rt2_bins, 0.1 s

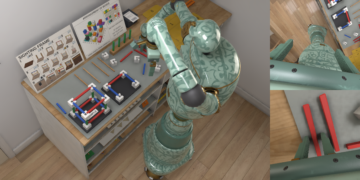R 240 -548 26, 0 0 -100, 69 72 0, 31. L 326 123 674, 0 0 -100, 0 -100 0, 110. Base. Camera 508 889 1612, -10 -55 -83, -100 5 9

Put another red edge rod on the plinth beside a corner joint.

0 128 128 127 128 128 128 255 128 128 128 128 128 128 0 128 128 128
